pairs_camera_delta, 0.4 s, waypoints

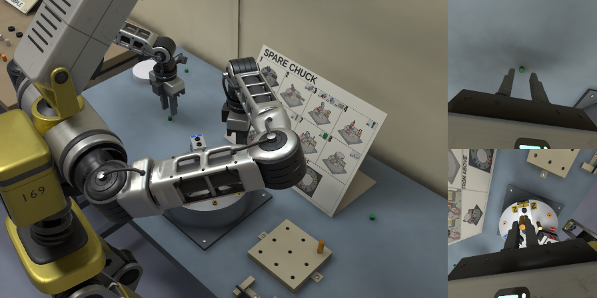R 43 -8 1229, 1 74 67, -23 66 -72, 13. L -169 -126 1593, 1 74 68, 70 48 -53, 32. Base. Camera 1032, -1 -74 -68

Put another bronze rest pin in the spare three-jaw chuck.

R: position x=-52 y=-3 z=+65 rotation rx=+0.0 ry=-27.6 rz=-25.2 grip=-13 | base forward=+0 left=+0 turn_left=+0.0
